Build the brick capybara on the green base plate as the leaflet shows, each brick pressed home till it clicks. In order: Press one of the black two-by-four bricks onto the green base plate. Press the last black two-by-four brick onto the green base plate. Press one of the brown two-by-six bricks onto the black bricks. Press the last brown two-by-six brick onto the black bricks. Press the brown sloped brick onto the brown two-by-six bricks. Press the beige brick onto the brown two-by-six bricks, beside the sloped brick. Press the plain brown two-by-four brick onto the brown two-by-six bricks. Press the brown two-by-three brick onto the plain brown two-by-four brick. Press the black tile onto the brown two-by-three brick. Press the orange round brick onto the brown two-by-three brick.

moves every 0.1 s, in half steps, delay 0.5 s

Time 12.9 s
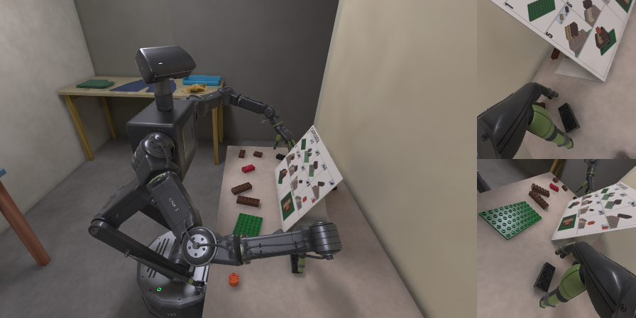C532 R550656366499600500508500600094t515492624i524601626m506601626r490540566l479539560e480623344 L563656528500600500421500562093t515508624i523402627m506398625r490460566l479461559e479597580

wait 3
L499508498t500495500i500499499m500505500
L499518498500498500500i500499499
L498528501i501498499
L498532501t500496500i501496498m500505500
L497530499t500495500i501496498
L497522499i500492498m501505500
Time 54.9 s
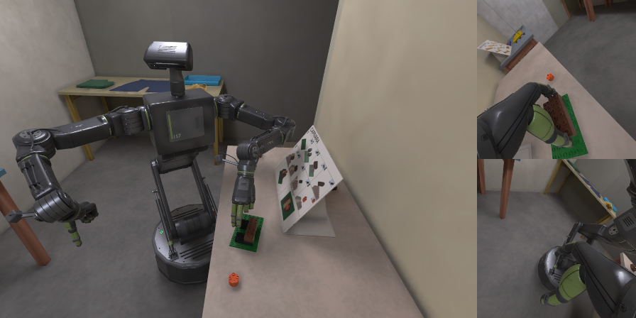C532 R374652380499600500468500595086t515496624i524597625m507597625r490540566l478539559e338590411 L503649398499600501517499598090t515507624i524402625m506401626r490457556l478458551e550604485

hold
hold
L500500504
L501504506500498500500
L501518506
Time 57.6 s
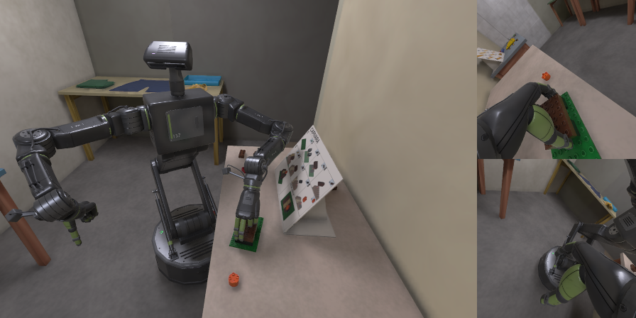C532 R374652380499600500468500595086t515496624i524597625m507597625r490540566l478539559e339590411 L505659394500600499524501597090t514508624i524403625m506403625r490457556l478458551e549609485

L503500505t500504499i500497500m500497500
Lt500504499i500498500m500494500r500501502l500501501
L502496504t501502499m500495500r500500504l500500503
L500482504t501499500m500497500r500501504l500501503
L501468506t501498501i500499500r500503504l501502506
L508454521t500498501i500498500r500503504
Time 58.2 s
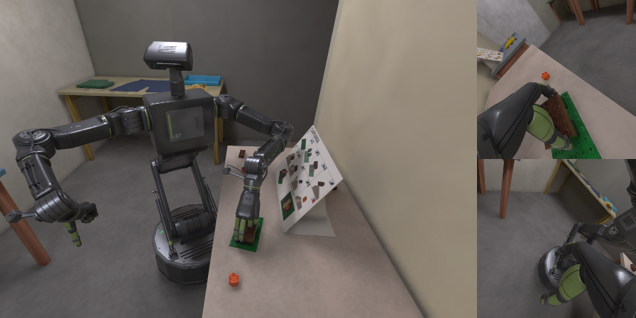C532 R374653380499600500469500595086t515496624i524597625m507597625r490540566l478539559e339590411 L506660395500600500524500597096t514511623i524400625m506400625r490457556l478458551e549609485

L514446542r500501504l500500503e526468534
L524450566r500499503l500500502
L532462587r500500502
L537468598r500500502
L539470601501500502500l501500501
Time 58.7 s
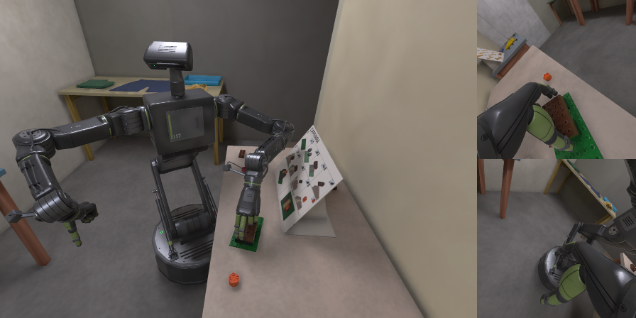C532 R374652380499600500468500595086t515496624i524597625m507597625r490540566l478539559e338590411 L506655396500600500524500597096t515512623i524397625m506395625r490459561l478460556e550608485

L538472604
L538472604
L538472604
L540472603e501476618
L540472603
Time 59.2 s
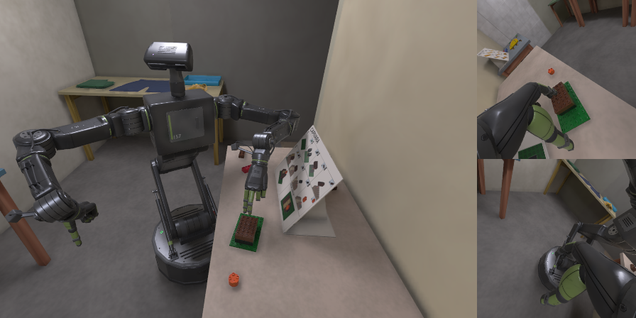C532 R374652380499600500468500595086t515496624i524597625m507597625r490540566l478539559e338591411 L514644416500600500524500597096t515511623i524396625m506395625r490460565l478461559e559601502

L538472604
L538474604
L540472603500500500500
L540472603
L540472603
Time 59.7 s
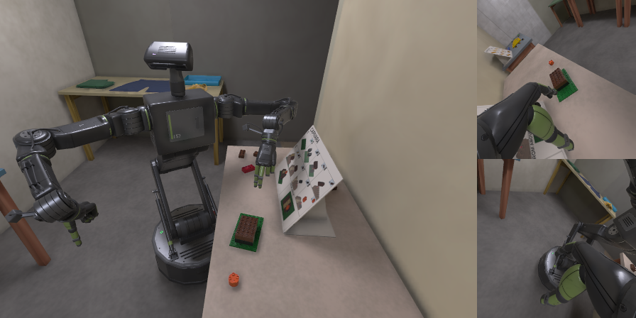C532 R375652380499600500468500595086t515496624i524597625m507597625r490540566l478539559e339590411 L525636447500600500524500597096t515511623i524396625m506395625r490460566l479461560e562595540

L543478604
L546486602e427500588
L552494599500498500500e426506575
L554502596e430506562
L555508598e436508550
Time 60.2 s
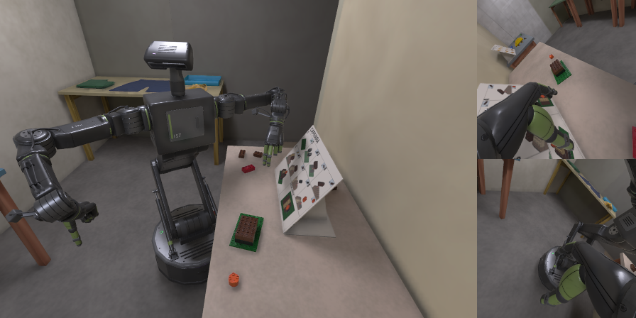C532 R374652380499600500468500595086t515496624i524597625m507597625r490540566l478539559e339590411 L535630472500600500524500597096t515511623i524396625m506395625r490460566l479461560e553592566

L555510598502498499500e442510540
L557510597
L558510594
L562516579503496501500
L567522558503490501500
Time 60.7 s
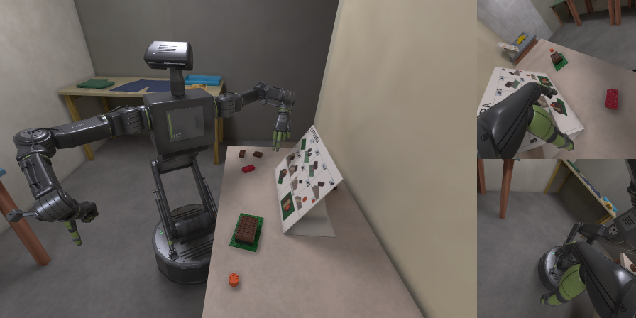C532 R374652380499600500468500595086t515496624i524597625m507597625r490540566l478539559e339590411 L549628501499600499523501597096t515511623i524396625m506395625r490460566l479461560e529592592

L579532528502484499500
L588540501502480499500
L596546481502478499500
L598548471502476499500
L597548470501474497500
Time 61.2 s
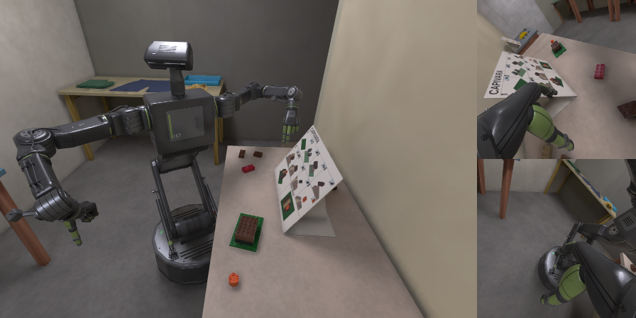C532 R374652380499600500468500595086t515496624i524597625m507597625r490540566l478539559e339590411 L565632524499600499519501598096t515511623i524396625m506395625r490460566l479461560e520594597

L594546469501476497500
L586544457501484497500
L572540442
L556534428501506497500
L540528424499516498500
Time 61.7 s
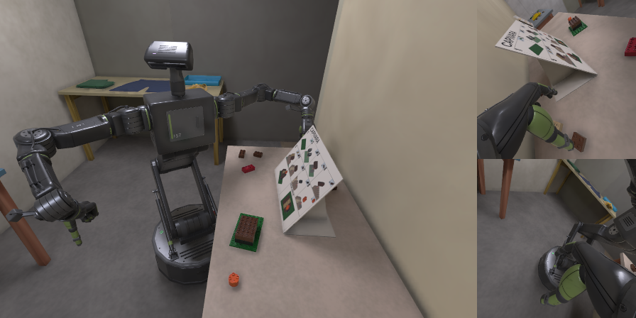C532 R375652380499600500468500595086t515496624i524597625m507597625r490540566l478539559e339590411 L588643521498600500501500600096t515511623i524396625m506395625r490460566l479461560e531594590

L524518437499516498500
L513510458501510497500
L504502480
L500498496500502500500
hold
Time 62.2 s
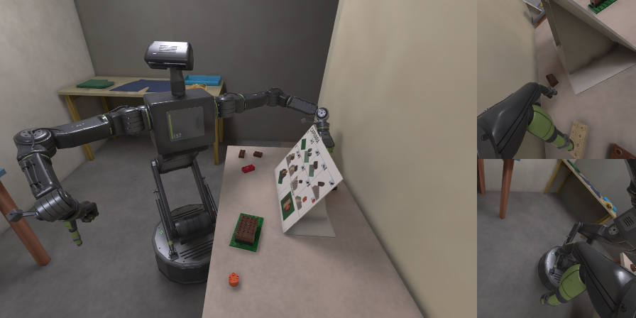C532 R375652380499600500468500595086t515496624i524597625m507597625r490540566l478539559e339590411 L608655507499600500495500600096t515511623i524396625m506395625r490460566l479461560e547594574

hold
hold
hold
L497498499
hold
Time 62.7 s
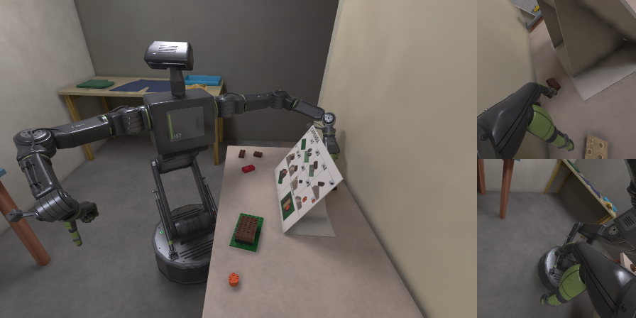C532 R375652380499600500468500595086t515496624i524597625m507597625r490540566l478539559e339590411 L611657500499600500502500600096t515511623i524396625m506395625r490460566l479461560e554595564

L497498499
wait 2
L498500479t500496501i500504500m500504500
L500502455500498500500t500492502i500502501m500503501
L502504432t500497501i500502500m500504500
L503504420500496500500
L502504414
L501504417499496498500
L499504431e516498452
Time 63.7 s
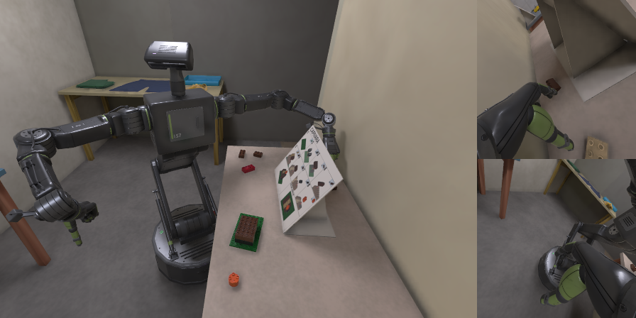C532 R375652380499600500468500595086t515496624i524597625m507597625r490540566l478539559e339590411 L610657498499600500502500600096t515510624i524397625m506396625r490460566l479461560e554595563

L499502449e512498461
L500500464499498498500e510498470
L499500476
L499496489
hold
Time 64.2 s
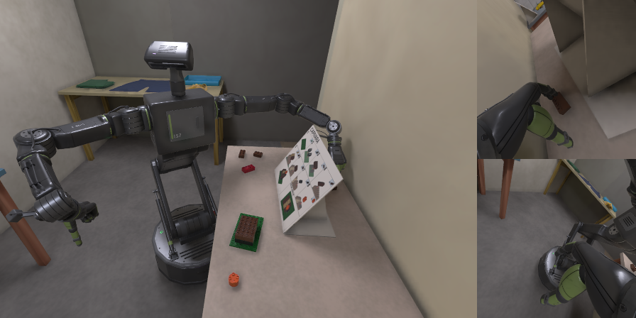C532 R375652380499600500468500595086t515496624i524597625m507597625r490540566l478539559e339590411 L611659477499600500499500600092t515507625i524399625m506400625r490460566l479461560e560595549

hold
L498498501
hold
L498502501500498500500t500497500i500505500m500505500
L499508503498492501500
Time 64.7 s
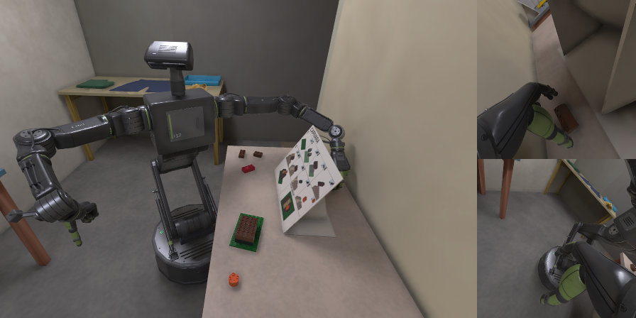C532 R375652380499600500468500595086t515496624i524597625m507597625r490540566l478539559e339590411 L611660468500600500498500600092t515507625i524399625m506400625r490460566l479461560e561595542

L500514504498486501500t500497500i500505500m500505500
L500518504500484500500t500497499i500505500m500505500
L501520506500484500500t500497500i500505500m500505500
L500516504500486500500t500496500i500505500m500505500
L501508502500490500500t500495500i500505500m500505500
Li500505500m500505500
L498498501t500496500i500505500m500505500
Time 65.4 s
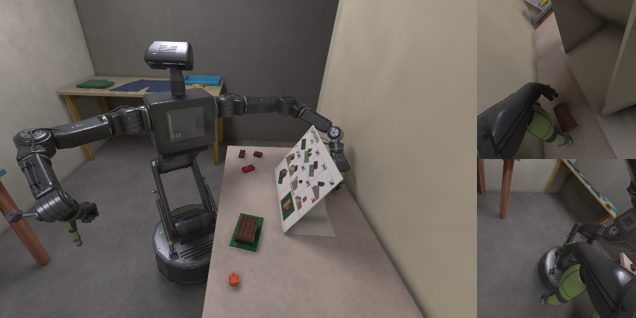C532 R375652380499600500468500595086t515496624i524597625m507597625r490540566l478539559e339590411 L611662468499600500492500600084t515504625i524405625m506405625r490460566l479461560e561595543

L498498501t500496500i500505500m500505500
Lt500496500i500505500m500505500
Lt500496500i500505500m500505500
Lt500501500i500505500m500505500
Lt500494500i500502500m500502500
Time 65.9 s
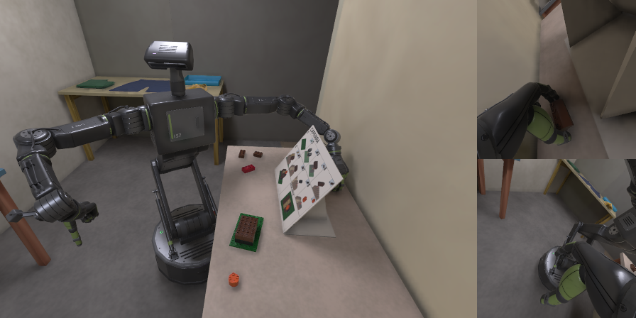C532 R375652380499600500468500595086t515496624i524597625m507597625r490540566l478539559e339590411 L611666469499600500482500598070t515497625i524413625m506413625r490460566l479461560e561596545

Lt501479498i499507499m500507498r500500498l500500498
Lt502466495i499512498m500512497r500500497
Lt502465494i499516498m500515496l501500497
L498496501t502465493i499519497m500518495r500500497
L498492501r500500497l501499498
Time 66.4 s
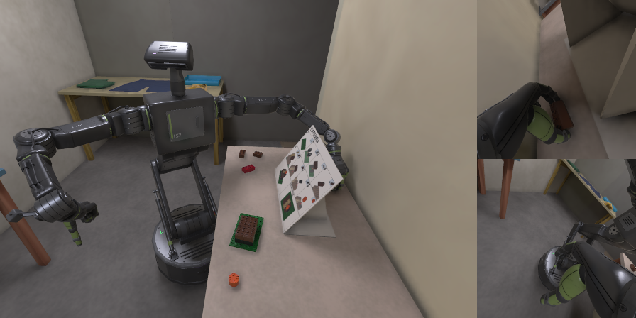C532 R375652380499600500468500595086t515496624i524597625m507597625r490540566l478539559e339590411 L611666469499600500482500598061t515496624i524419626m506419625r490460566l479461560e561596545

L498488505500502500500i498519497l500500498
L499488512500508500500r500500497l500500498
L498486523499514498500
L497482539500520500500m499518496r500499497l500499498
L496478560500522500500
